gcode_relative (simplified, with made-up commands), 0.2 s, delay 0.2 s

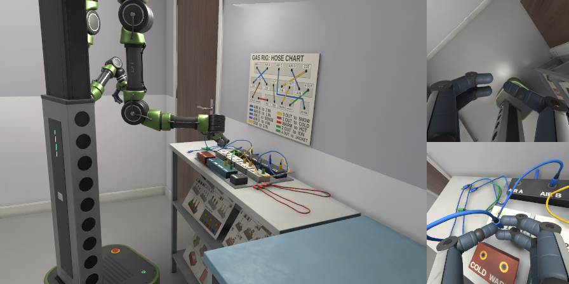R 464 -351 936, 72 19 -66, 5 -97 -23, 0, tips 0 -9 130, 12 12 131, -12 3 129. L 359 340 1059, 11 31 -94, 48 -85 -23, 16, tips 0 17 130, 12 -16 131, -12 -16 131. Base. Camera -721 -1387 1334, 72 65 -24, 68 -73 3

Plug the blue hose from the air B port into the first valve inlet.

T2 G91 G1 X0.0 Y0.0 Z0.0 A0.0 B0.0 C0.0 S15.4
